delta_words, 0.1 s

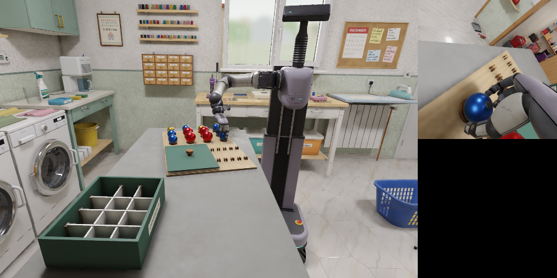R 86 391 1164, 0 100 0, 36 0 -93, 34, tips 12 7 105, 13 71 105, 5 37 63, -8 34 56. Base. Camera 1315, 1 34 94, 100 -2 0

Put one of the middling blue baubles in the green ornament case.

R right 0 tipaway 0 close 5t500503500i500496500m500500500r499500499 B500500500
